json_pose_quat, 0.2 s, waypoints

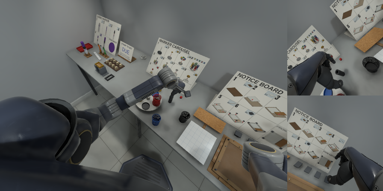R 418 -581 223, 23 14 -96, 93 -33 17, 41, tips 15 8 124, 15 85 125, 6 44 74, -10 40 66, -21 39 60. L 542 -4 150, 0 0 -100, -89 46 0, 41, tips 14 -8 125, 15 -85 126, 7 -44 74, -10 -41 65, -22 -39 59. Base. Camera 102 27 680, 55 23 -81, 39 -92 0
{"right": {"position": [0.418, -0.581, 0.223], "rotation": [0.008, 0.804, 0.580, 0.135], "gripper": 0.041, "thumb": [0.015, 0.008, 0.124], "index": [0.015, 0.085, 0.125], "middle": [0.006, 0.044, 0.074], "ring": [-0.010, 0.040, 0.066], "little": [-0.021, 0.039, 0.060]}, "left": {"position": [0.542, -0.004, 0.150], "rotation": [0.000, -0.517, 0.856, -0.003], "gripper": 0.041, "thumb": [0.014, -0.008, 0.125], "index": [0.015, -0.085, 0.126], "middle": [0.007, -0.044, 0.074], "ring": [-0.010, -0.041, 0.065], "little": [-0.022, -0.039, 0.059]}, "base": [0.000, 0.000, 0.000]}

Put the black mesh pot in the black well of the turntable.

{"right": {"position": [0.418, -0.580, 0.223]}, "left": {"position": [0.510, -0.050, 0.145], "rotation": [0.001, -0.545, 0.839, -0.002], "index": [0.015, -0.085, 0.125], "middle": [0.007, -0.043, 0.074], "ring": [-0.010, -0.041, 0.066], "little": [-0.021, -0.040, 0.059]}}
